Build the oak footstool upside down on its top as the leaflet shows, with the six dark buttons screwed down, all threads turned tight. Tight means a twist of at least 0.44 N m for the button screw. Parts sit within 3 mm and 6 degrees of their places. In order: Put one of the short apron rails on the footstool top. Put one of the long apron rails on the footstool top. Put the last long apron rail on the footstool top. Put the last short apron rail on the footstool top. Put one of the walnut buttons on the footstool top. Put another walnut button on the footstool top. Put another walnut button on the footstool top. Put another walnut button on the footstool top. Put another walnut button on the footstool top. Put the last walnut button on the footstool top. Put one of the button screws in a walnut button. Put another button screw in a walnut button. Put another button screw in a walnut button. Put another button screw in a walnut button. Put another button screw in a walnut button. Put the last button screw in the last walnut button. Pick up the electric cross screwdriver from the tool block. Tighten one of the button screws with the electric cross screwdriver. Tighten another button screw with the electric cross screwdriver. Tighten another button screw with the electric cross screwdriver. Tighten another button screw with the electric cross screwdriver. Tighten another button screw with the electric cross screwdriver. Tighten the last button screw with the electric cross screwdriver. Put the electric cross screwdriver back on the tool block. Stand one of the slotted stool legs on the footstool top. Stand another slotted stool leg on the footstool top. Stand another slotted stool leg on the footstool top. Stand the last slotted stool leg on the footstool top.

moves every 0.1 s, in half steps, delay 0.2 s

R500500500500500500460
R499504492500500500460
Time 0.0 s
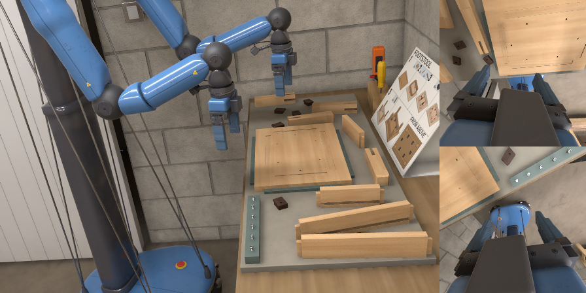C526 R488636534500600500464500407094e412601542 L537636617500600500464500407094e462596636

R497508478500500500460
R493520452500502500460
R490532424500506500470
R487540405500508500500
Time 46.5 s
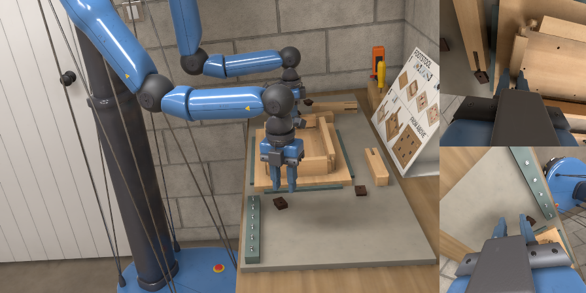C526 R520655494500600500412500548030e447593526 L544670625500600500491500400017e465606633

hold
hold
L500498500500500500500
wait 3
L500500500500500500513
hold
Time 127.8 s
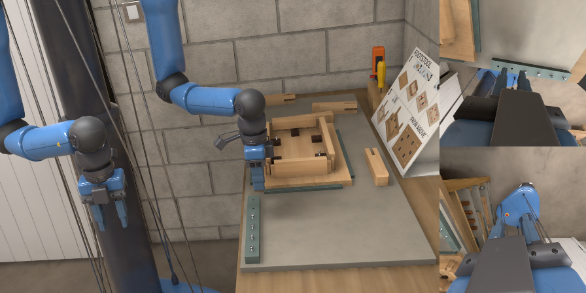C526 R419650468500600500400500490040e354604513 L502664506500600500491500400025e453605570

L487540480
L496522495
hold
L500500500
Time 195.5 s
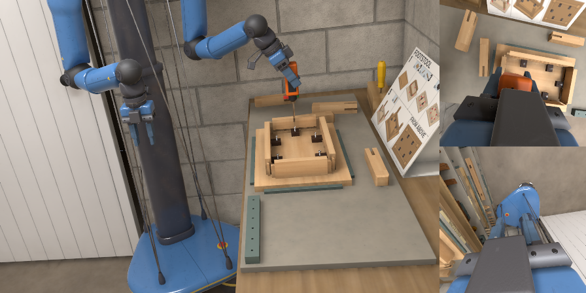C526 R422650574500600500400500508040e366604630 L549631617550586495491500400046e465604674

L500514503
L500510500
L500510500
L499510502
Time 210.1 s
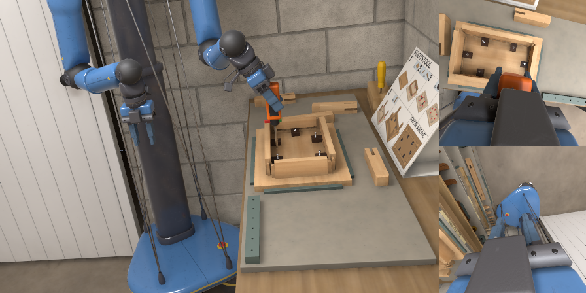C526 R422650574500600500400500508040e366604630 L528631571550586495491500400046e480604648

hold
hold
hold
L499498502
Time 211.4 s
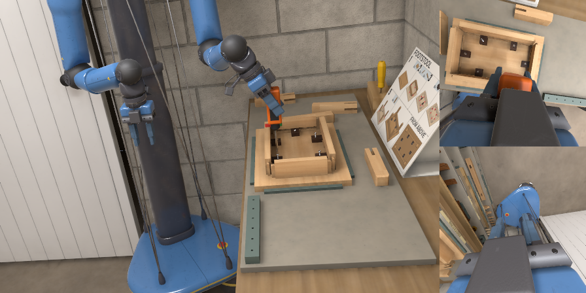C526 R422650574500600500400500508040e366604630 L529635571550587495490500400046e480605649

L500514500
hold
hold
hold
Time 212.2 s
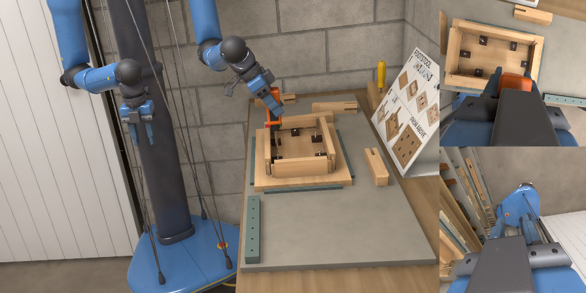C526 R421650575500600499400500508040e366603630 L528635571550586495490500400046e480604649

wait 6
L502520501
hold
L502522501
hold
hold
L503524500
hold
hold
L502526501
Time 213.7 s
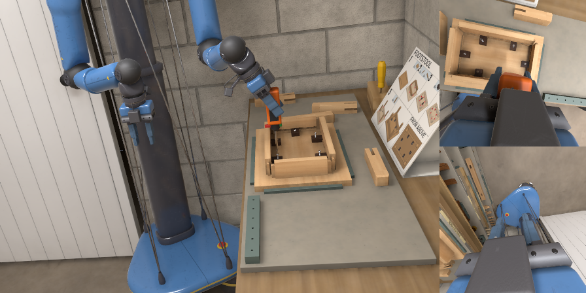C526 R421649575500600499400500508040e366603630 L528635571550586495490500400046e480604649

hold
L501528498
hold
L501528498
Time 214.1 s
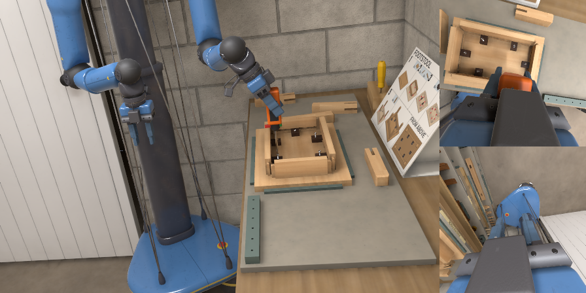C526 R421649575500600499400500508040e366603630 L528635572550586496492499400046e480604649

hold
L501530498
hold
hold
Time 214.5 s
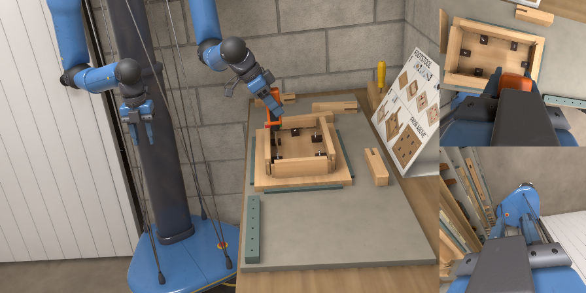C526 R421649575500600499400500508040e366604630 L528635572550586496493500400046e480604649

L501530498
hold
L501530498
hold
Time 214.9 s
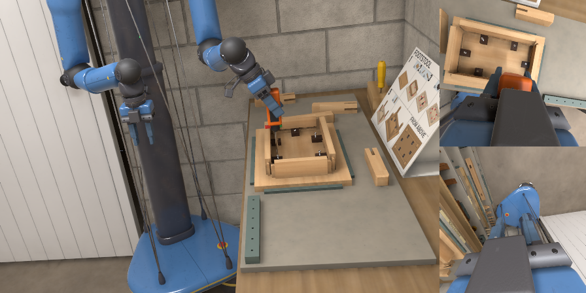C526 R421649575500600499400500508040e366604630 L528636572550586496493499400046e480604649

L501530498
hold
L501530498
hold
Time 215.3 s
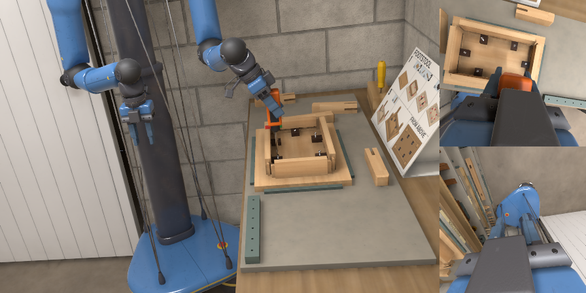C526 R421649575500600499400500508040e366604630 L528636572550586496493500400046e480604649

hold
hold
hold
hold
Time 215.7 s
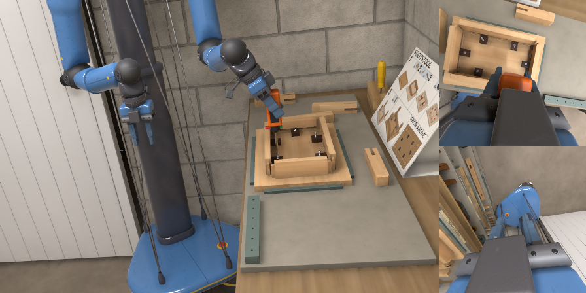C526 R421649575500600499400500508040e366604630 L528637572550586496492500400046e480604649

hold
hold
hold
hold
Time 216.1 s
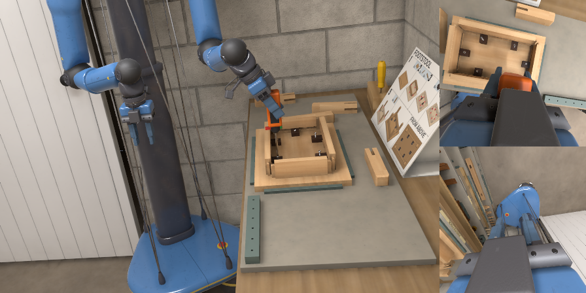C526 R421649575500600499400500508040e366604630 L528637572550586496492500400046e480604649

hold
L500522500
hold
hold
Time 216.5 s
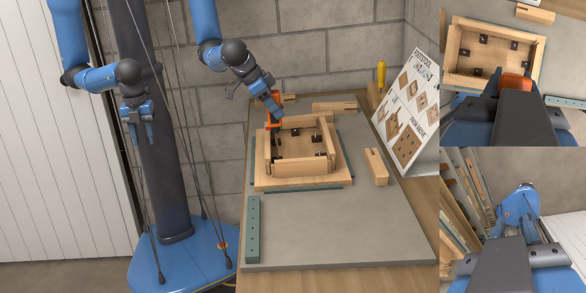C526 R421649575500600499400500508040e366604630 L528637571550586496492500400046e480604649

hold
hold
hold
hold
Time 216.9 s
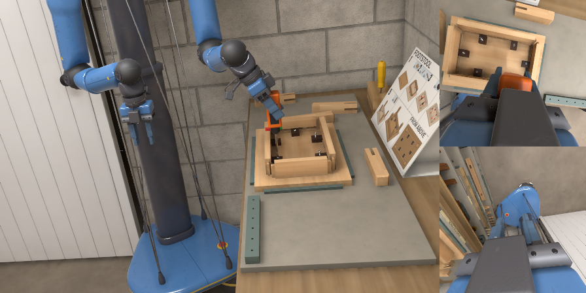C526 R421649575500600499400500508040e366604630 L528638571550586495491500400046e480605650

hold
hold
L500508500
L500502500502500501500
L502500501502492501500
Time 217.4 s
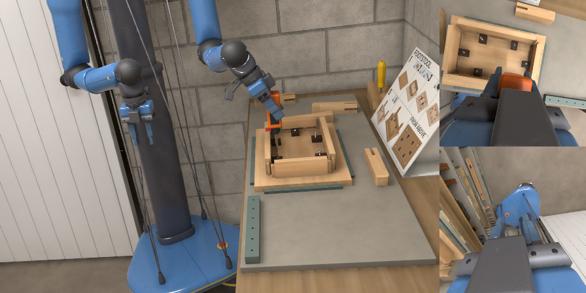C526 R421649575500600499400500508040e366604630 L528638572550586496492500400046e480605650

L500498503500484500500
L500492503500488500500
L499486502
L499488502
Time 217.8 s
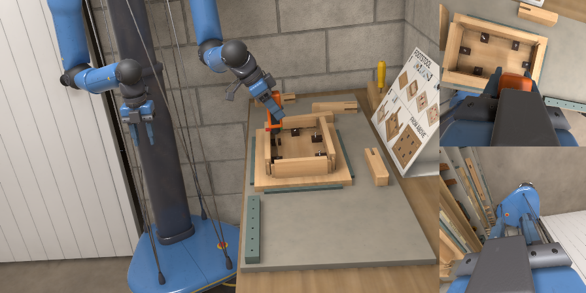C526 R422650574500600500400500508040e366604630 L528638572550587500499500400046e480604648

hold
hold
hold
hold
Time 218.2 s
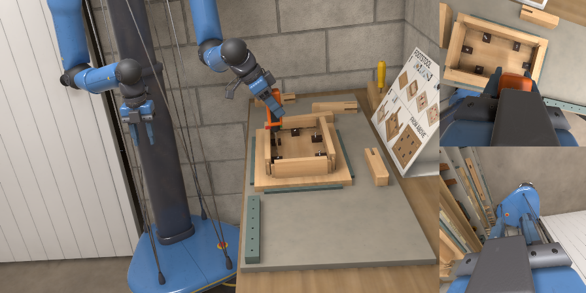C526 R422649574500600500400500508040e366604630 L529636572550587500500500400046e481604647

hold
L498498499
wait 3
L501484498
L506468492
L525460471500504500500
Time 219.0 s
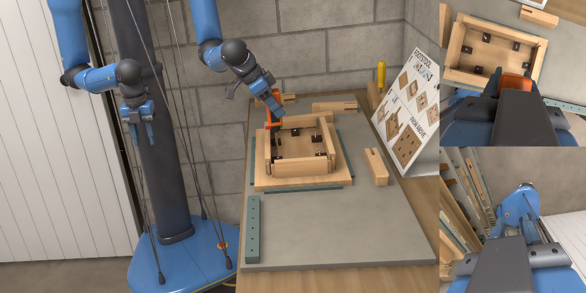C526 R422650574500600500400500508040e366604630 L528636572550587500500500400046e481604647

L547462448500508500500
L558476434500510500500
L558496434500510500500
L539512455500508500500
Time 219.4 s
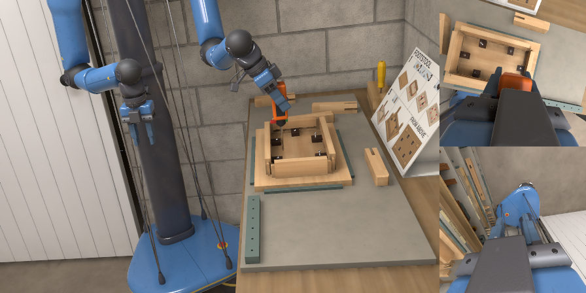C526 R422649574500600500400500508040e366604630 L536628563550587498496500400046e485601635

L517520481
L502512497
hold
L497498500
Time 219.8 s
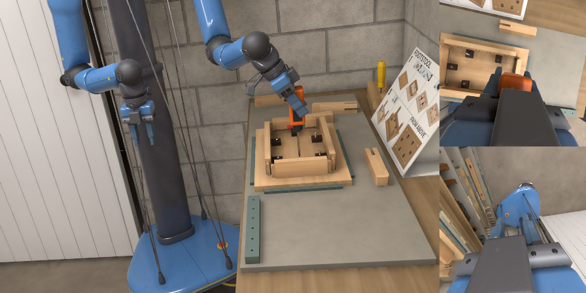C526 R422650574500600500400500508040e366604630 L544632555550587496491501400046e488599630

hold
hold
hold
L499506502
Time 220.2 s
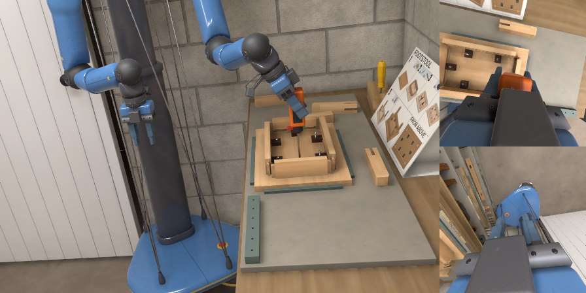C526 R422650574500600500400500508040e366604630 L543632555550587496491500400046e488599630

L498512503498500499500
L498512503
L499510502
L500510500
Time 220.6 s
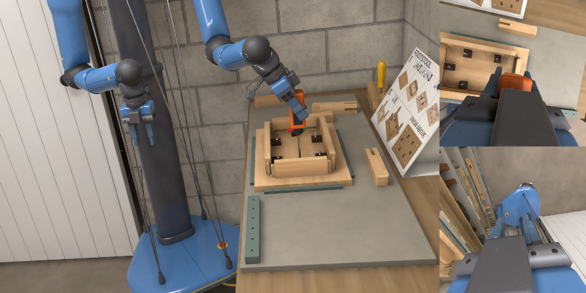C526 R422650574500600500400500508040e366604630 L543634555550586495491500400046e488599631

L500510500
L500512500
L500514500
L500514500
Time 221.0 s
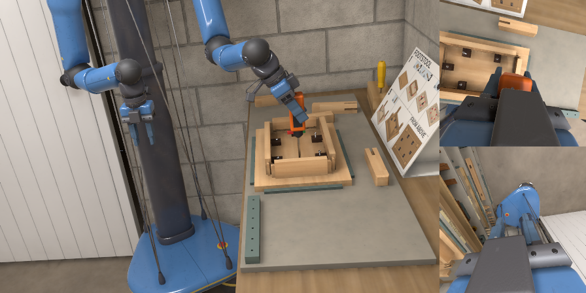C526 R422649574500600500400500508040e366603630 L543635555550586496491500400046e488599631

hold
hold
hold
L503516500
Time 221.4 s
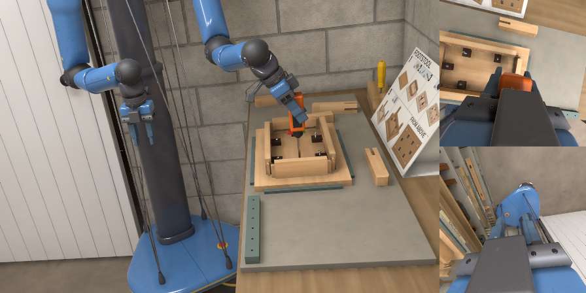C526 R421650575500600499400500508040e366603630 L543635555551586496492500400046e488599631

hold
L501516498
hold
hold
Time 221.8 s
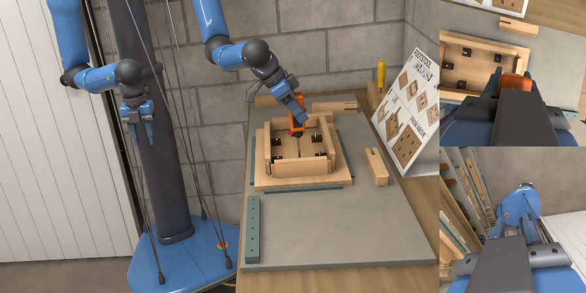C526 R421649575500600499400500508040e366604630 L543635555550586496493500400046e488599631

hold
L500516500
hold
L500516500
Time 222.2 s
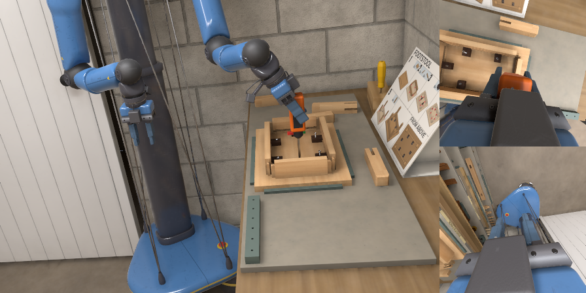C526 R422649575500600499400500508040e366604630 L543636555550586496493500400046e488599631

hold
hold
L498516499
hold
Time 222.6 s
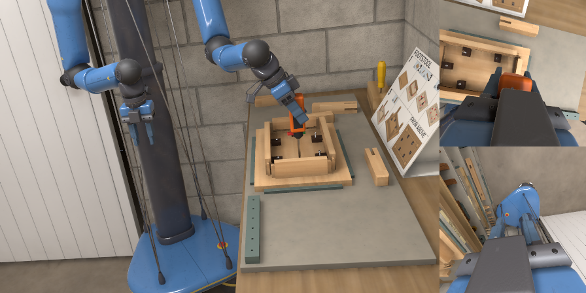C526 R422649575500600499400500508040e366604630 L543636555550586496493500400046e488599631

L500516500
L501516498
hold
L498516499
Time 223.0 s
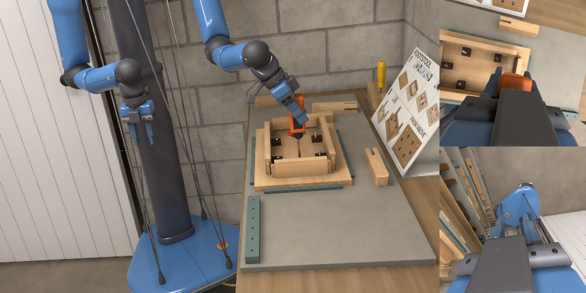C526 R422649575500600499400500508040e366604630 L543636555550586496493500400046e488599631

L498516499
L500516500
L500516500
hold
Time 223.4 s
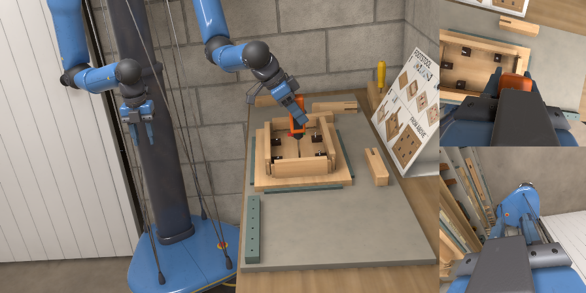C526 R422649575500600499400500508040e366604630 L543637555550586496493500400046e488599631

L500516500
L500516500
L498516499
L498516499
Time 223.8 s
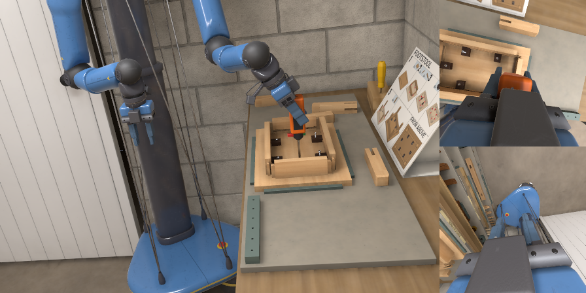C526 R422649575500600499400500508040e366604630 L543637555550586496493500400046e488599631

L500516500
L501518498
hold
hold
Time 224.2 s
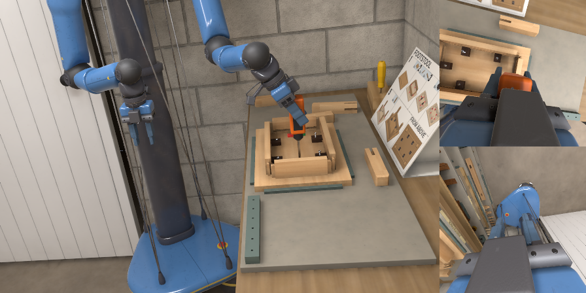C526 R422649575500600499400500508040e366604630 L543637555550586496493500400046e488599631

L500516500
L500516500499502502500
L502516501
L502516501
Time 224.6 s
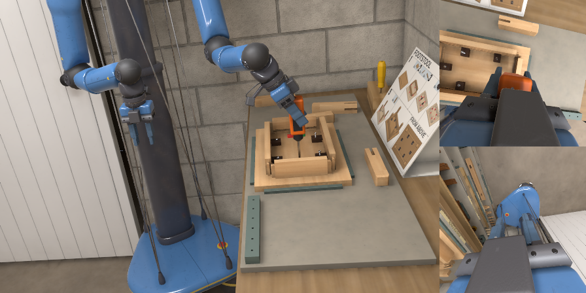C526 R421649575500600500400500508040e366604630 L543638555551586495491500400046e487600632

hold
L501516498
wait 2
L501508498
L500502500500502500500
L500500500500494500500
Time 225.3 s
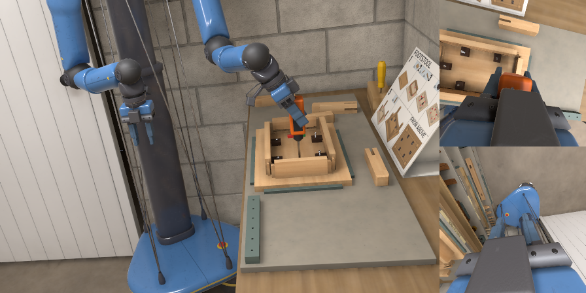C526 R421649575500600499400500508040e366604630 L543638555550586496492500400046e488600632

L500498503500486500500
L500492503500488500500
L499486502
L500486500
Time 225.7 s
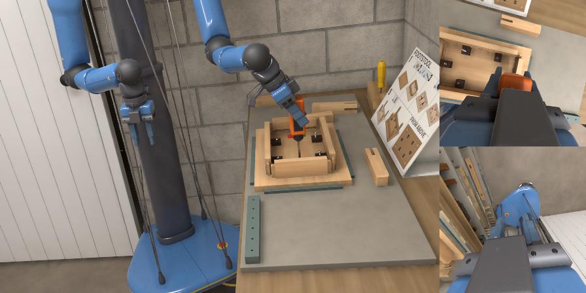C526 R422650574500600500400500508040e366604630 L543638555550586499498500400046e488599630

hold
hold
hold
L499484502
